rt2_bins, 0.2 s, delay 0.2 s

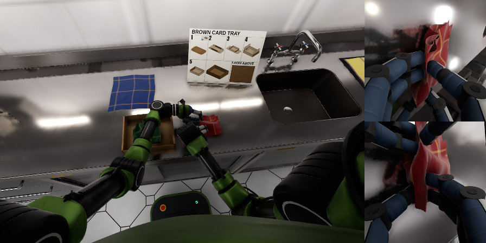R 455 -173 36, 43 -66 -62, 0 -68 73, 0, tips 0 -11 147, 12 7 148, -12 6 148. L 520 -168 36, -14 -74 -66, 0 -66 75, 0, tips 0 10 147, 12 -8 148, -12 -7 148. Base. Camera 98 -10 813, 48 -7 -88, -15 -99 0

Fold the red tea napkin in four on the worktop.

0 128 130 140 130 130 128 255 128 128 128 128 128 128 128 128 128 128 129 139 130 128 128 255 128 128 128 128 128 128 128 128 128 128 128 128
